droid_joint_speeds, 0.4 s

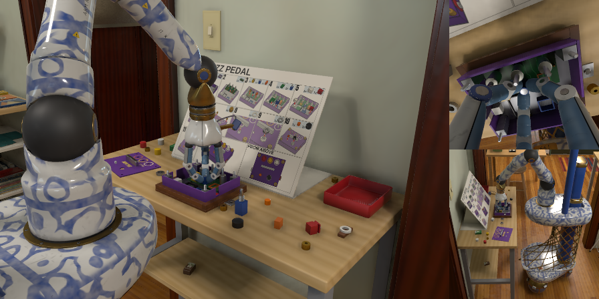R joints -48 31 -53 128 43 37 105, 420 15 35, 4 0 -100, -78 -62 -3, 7, tips 0 -11 146, 10 6 146, -11 6 145. Torso joints 532. Base. Camera -272 -591 432, 74 58 -34, 62 -78 0

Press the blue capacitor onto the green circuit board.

[0.00, 0.00, 0.00, 0.00, 0.00, 0.00, 0.00, 0.90, 0.000, -0.020, 0.006, 0.023, 0.015, 0.007, -0.023, 0.013, 0.007, 0.000, 0.000, 0.000, 0.000]
